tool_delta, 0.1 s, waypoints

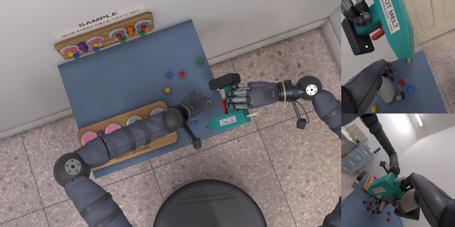R 186 1219 209, -72 69 5, -68 -69 -25, 22, tips 15 27 125, 21 64 125, 4 63 125, -13 61 122, -28 60 109. L 86 1367 204, 0 100 0, -77 0 -64, 13, tips 17 -27 106, 17 -68 108, 6 -43 74, -10 -40 66, -21 -39 60. Base. Camera 2164, 0 99 14, 100 0 0

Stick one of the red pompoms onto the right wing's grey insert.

R499501501500500499486t498533487i500484494m500492497r500496499l500499500 L499501500500500500501t500499501i499499500m500500500r500500500l500500500 B500500500
